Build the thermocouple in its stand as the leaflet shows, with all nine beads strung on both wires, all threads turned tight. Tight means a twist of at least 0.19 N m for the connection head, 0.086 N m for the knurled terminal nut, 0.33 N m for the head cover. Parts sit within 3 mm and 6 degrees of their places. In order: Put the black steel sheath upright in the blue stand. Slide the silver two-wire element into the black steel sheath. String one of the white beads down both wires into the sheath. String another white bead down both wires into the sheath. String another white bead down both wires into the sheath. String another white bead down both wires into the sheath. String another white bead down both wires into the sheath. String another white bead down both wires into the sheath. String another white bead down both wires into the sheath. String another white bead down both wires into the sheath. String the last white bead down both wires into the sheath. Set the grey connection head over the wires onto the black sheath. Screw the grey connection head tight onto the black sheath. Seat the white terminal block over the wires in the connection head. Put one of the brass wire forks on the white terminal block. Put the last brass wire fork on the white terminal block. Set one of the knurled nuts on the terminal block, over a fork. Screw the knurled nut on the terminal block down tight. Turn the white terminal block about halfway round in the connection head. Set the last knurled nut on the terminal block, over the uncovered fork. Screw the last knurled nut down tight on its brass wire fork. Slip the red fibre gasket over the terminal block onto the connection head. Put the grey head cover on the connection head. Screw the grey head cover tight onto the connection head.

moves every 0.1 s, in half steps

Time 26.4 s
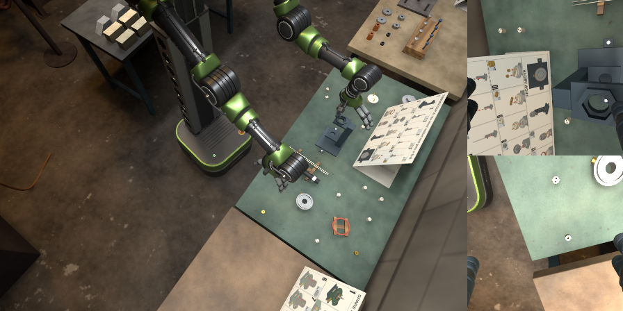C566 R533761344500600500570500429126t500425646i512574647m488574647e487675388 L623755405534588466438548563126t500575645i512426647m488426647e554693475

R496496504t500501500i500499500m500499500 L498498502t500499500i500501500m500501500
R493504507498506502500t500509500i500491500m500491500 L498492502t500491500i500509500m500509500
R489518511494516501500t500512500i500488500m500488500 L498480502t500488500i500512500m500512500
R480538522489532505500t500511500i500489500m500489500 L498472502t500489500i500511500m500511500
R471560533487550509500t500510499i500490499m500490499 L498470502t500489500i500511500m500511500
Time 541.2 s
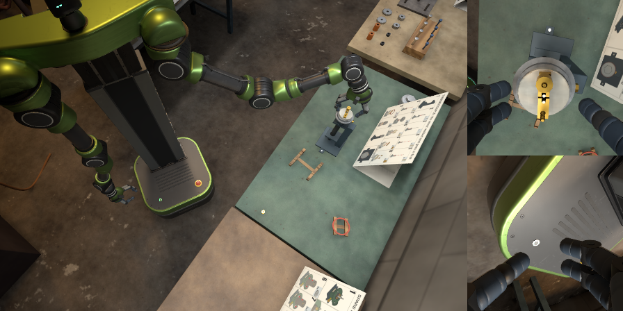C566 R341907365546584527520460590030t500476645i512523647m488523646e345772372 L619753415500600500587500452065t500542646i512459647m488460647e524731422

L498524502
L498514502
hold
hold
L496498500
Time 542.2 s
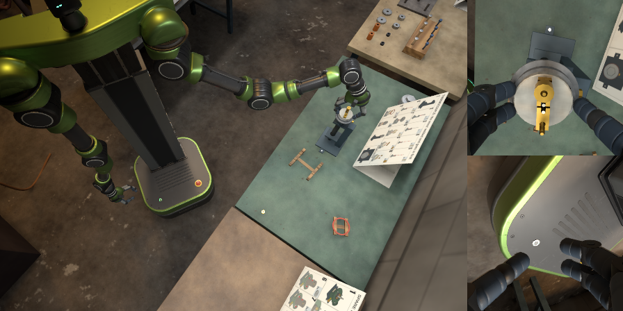C566 R341907365546584527520460590030t500476645i512523647m488523646e345772372 L619757415500600500587500452055t500536646i512464647m488465647e523733421

Lt500495500i500505500m500505500
Lt500498500i500502500m500501500
Lt500493498i500505499m500505499
Lt500488497i500509498m500509498
Lt500486497i500511498m500511498
Li500512498m500511498
Lt500487497
Lm500511498
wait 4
L498496502
hold
hold
L498496502500514498500
L498494500498532498500
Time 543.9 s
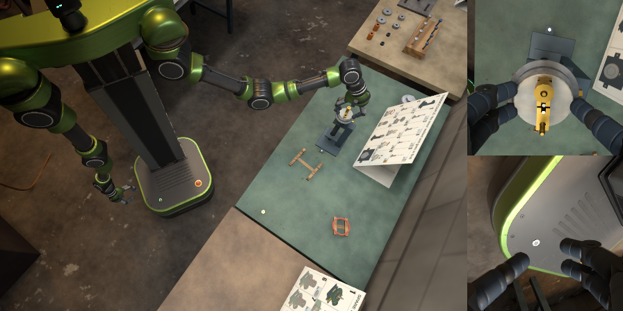C566 R341907365546584527520460590030t500476645i512523647m488523646e345772372 L619757415500600500587500450050t500533645i512466647m488467646e523732422

L498494500498556498500
L500494500498574498500
L500494498498586498500
L498494498498592498500
L496494498498594498500
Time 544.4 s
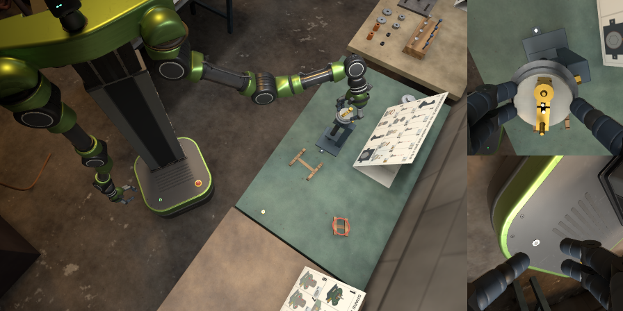C566 R341907365547584527520460590030t500476645i512523647m488523646e345772372 L619757415501600499558499418050t500533645i512466647m488466647e527726425

L496494498498592498500
L498494500500582500500
L498496500500568500500t500491498i500509498m500509498
L498496502500544500500t500497500i500503500m500503500
Lt500501500i500499500m500499500
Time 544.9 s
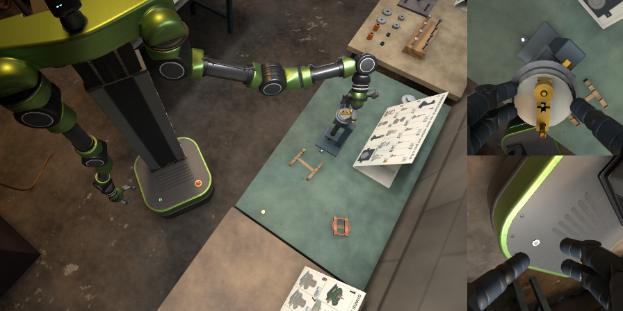C566 R341907365547584527520460590030t500476645i512523647m488523646e345772372 L619757415500600499501499400050t500533645i512466647m488466646e533714426

L498496500t500502500i500498500m500497500
Lt500503500i500497500m500496500
Lt500503500i500497500
hold
Lt500502500i500499500
L496498502500498500500t500502500
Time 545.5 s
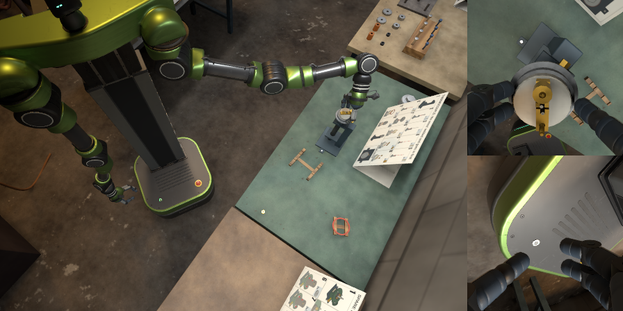C566 R341907365546584527520460590030t500476645i512523647m488523646e345772372 L619757415500600499497499400058t500537645i512462647m488462647e533713426

L496498500500482500500
L496496500500458500500
L496496500498428500500
L496496498496402500500
L498496498496388498500
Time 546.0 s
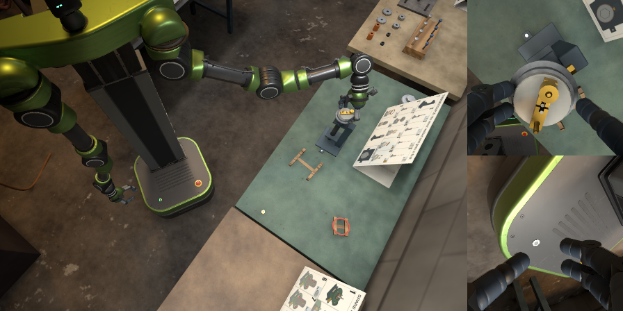C566 R341907365546584527520460590030t500476645i512523647m488523646e345772372 L619757415500600499531499405060t500539645i512462647m488462647e529722426

L500496498496384498500
L500498502500394500500
L498500504502412502500t500496500i500504500m500504500
L498500504502442502500t500495500i500501500m500505500
L498498502m500505500
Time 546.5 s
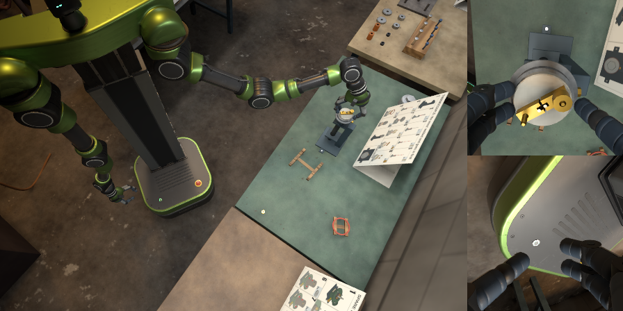C566 R341907365546584527520460590030t500476645i512523647m488523646e345772372 L619757415500600499585499448055t500536645i512463647m488464647e523732422

Lt500495500i500499500m500505500
Lt500495500m500500499
Lt500498500i500503500m500502500
Lt500493499i500507499m500507499
Lt500489497i500511498m500512498
L496498502500502500500t500488497m500512498
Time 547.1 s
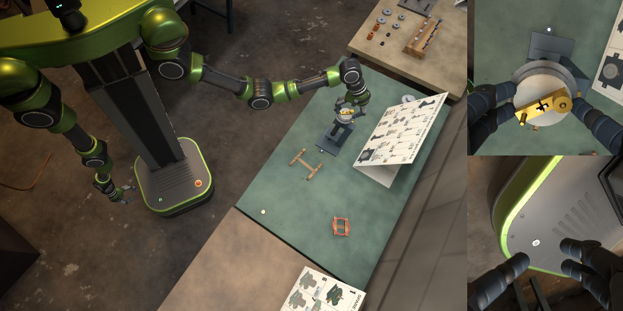C566 R341907365546584527520460590030t500476645i512523647m488523646e345772372 L619757415500600500587500452050t500533645i512465647m488465647e523732422

L498498500500514498500t500487497i500511498m500513498
L498498500500532498500
L498496500500554498500
L498496500498574498500
L498496498498586498500
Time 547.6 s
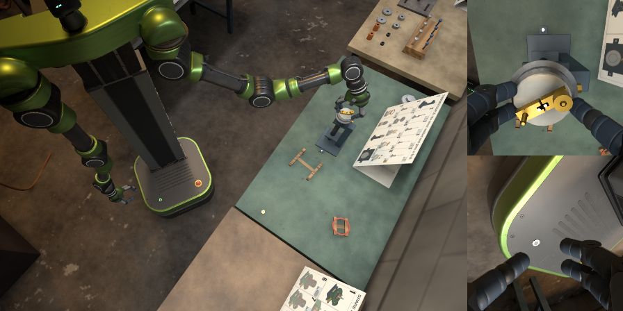C566 R341907365547584527520460590030t500476645i512523647m488523646e345772372 L619757415501600500576499435049t500532645i512465646m488466646e524730423

L498498498498592498500
L498498500498594500500
L496500500500592500500t500493499i500510498m500510498
L498502500500582500500t500499500i500505499m500504499
L498506500502568500500t500502501i500500501m500501500
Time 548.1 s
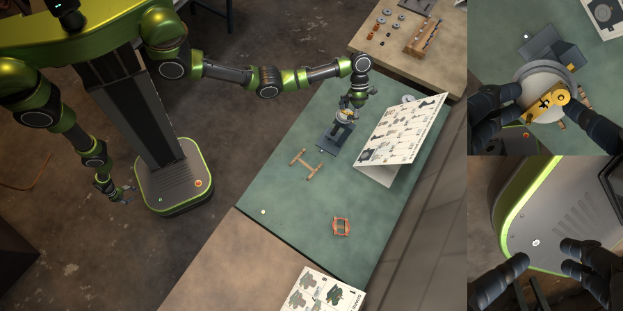C566 R341907365547584527520460590030t500476645i512523647m488523646e345772372 L619756415501600499516499401038t500526644i512470645m488470646e531718426

L498506500502544502500t500501500i500499500m500500501
Li500498501m500499501
Lt500501500i500497500m500497501
Lt500503500i500496500m500496500
Lt500505500i500495500m500494500
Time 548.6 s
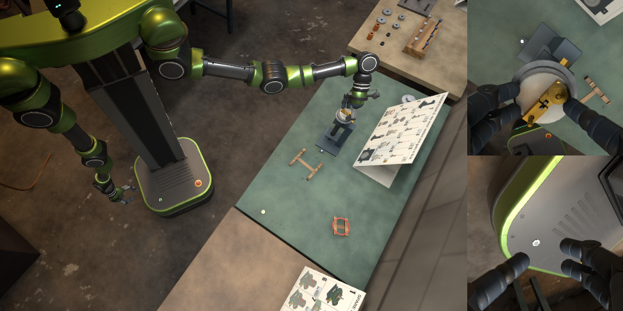C566 R341907365547584527520460590030t500476645i512523647m488523646e345772372 L619756415500600499497499400041t500526643i512467646m488469646e534712426

Lt500513501i500494500m500491500
Lt500516502i500497500m500492500
Lt500516503m500497501
Lt500507502
L496496502500498498500t500500501
